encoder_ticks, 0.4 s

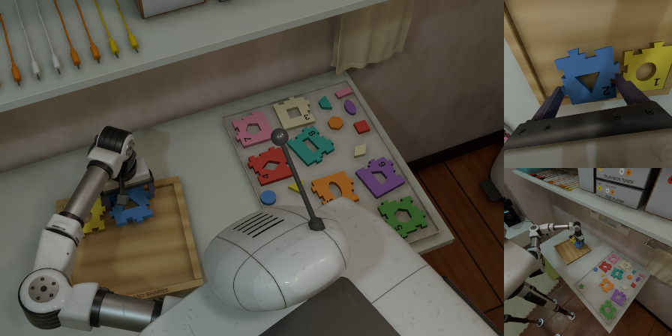R joints -52 95 90 108 85 89 141, 721 -15 60, 1 0 -100, 29 96 1, 95. Torso joints 535. Base. Camera -118 264 1426, 45 -34 -83, -60 -80 1
1455,3131,3068,3276,3019,3057,3654,95,535,0,0,2048

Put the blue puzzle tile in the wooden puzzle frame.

1453,3119,3083,3237,3037,3048,3761,95,535,0,0,2048
